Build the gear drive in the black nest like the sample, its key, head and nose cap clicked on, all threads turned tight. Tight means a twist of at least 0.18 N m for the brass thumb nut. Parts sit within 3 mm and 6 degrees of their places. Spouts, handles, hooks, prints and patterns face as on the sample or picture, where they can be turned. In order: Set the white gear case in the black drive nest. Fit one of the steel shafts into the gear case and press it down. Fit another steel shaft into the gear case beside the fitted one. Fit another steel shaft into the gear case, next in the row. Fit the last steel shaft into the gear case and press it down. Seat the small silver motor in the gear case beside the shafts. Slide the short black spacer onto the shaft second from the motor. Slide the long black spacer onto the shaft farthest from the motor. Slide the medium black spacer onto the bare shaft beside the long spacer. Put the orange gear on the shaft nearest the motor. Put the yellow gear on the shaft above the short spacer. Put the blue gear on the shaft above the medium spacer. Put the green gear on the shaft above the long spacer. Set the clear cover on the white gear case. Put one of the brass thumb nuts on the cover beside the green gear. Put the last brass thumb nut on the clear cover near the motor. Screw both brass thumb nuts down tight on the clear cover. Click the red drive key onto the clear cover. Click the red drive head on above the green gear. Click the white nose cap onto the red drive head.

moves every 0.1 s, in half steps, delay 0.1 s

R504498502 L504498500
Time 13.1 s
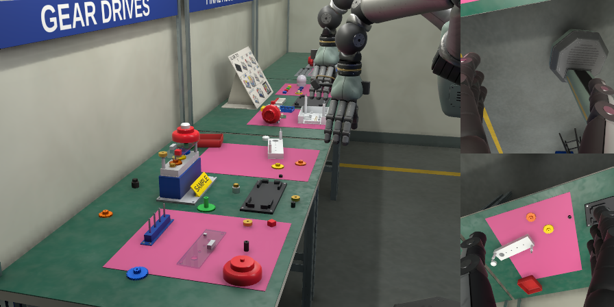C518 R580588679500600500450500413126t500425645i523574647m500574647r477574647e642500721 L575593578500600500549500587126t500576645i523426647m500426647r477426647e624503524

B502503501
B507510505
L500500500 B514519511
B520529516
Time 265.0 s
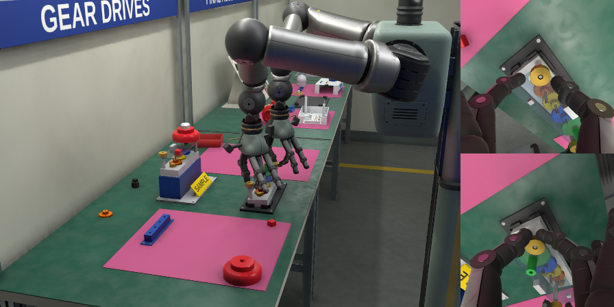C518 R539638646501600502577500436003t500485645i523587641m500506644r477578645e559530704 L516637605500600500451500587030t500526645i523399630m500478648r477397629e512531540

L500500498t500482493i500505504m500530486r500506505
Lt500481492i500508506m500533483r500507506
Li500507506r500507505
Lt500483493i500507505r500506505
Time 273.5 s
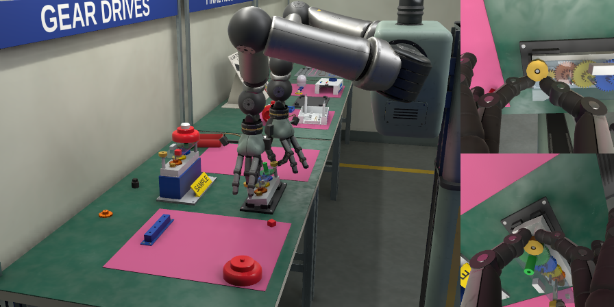C518 R539638646501600502576501436003t500483646i523587641m500504643r477578645e559530704 L516637604501600499545501589002t500511640i523422645m500491645r477423645e513525543

L495498510504540502500t500493498m500527486
Lt500499500i500498499m500519490r500498499
Lt500499500i500496498m500519491r500496498
Lt500497500i500495497m500521490r500495498
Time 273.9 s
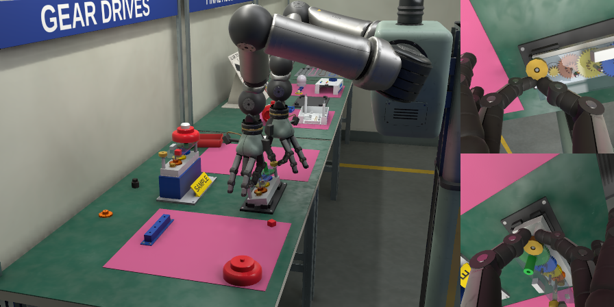C518 R539638646501600502576501435003t500483646i523587641m500504643r477578645e559530704 L516637604501600498559501581000t500509640i523421645m500493645r477421644e513524543

Lt500497499
L495500514504500502500t500501501i500493496m500514493r500493497
L493500516504494502500t500509503i500488493m500498499r500487492
L493500516504472502500t500515504i500482489m500486501r500485490
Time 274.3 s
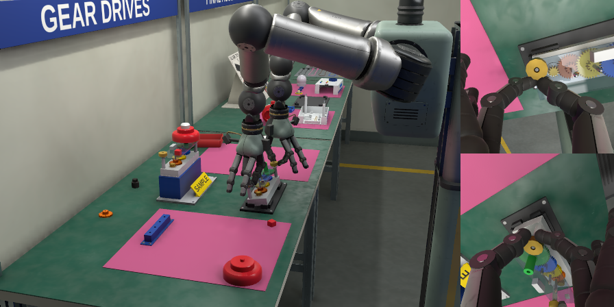C518 R539638646501600502576501435003t500483646i523587641m500504643r477578645e559530704 L516637604501600498557501582000t500510641i523413640m500492645r477413641e513525543

L493500514504446502500t500516504i500485489m500484501r500487491
L492500508502422502500t500516504m500487501r500490492
L492500502500402502500t500514503i500495496m500489500e494520494
L496502498500394500500t500510502e496516496
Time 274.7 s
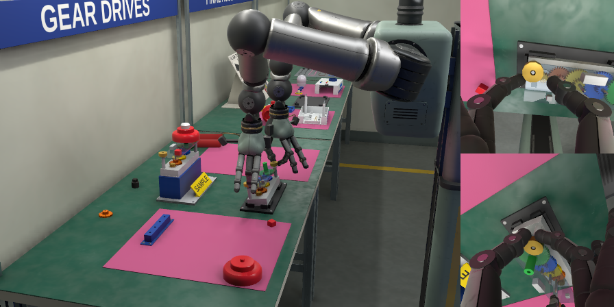C518 R539638646501600501576500436003t500484646i523587641m500504643r477578645e559530704 L515637607500600500503500600032t500525645i523398630m500475647r477400631e512528542

L502500496502394500500t500501500m500499500r500497497
L504498496500394500500t500497499m500503500
L502498498500394500500t500496499m500504500
L502498500500392500500m500505500
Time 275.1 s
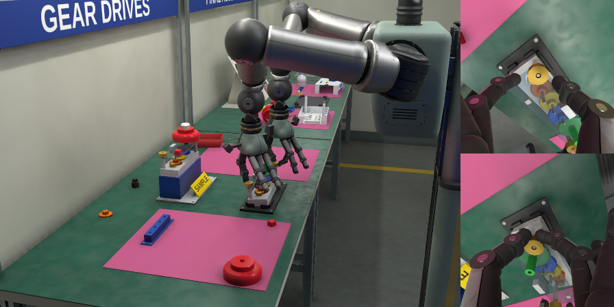C518 R539639646501600502577500436003t500484645i523587641m500505644r477578645e559530704 L514637605500600499430500571038t500526645i523397629m500471647r477400632e511533540

L506498508502396500500m500508499e496518500
L509498518504432500500t500499500m500509499e496510504
L511498525506474500500m500509498
hold
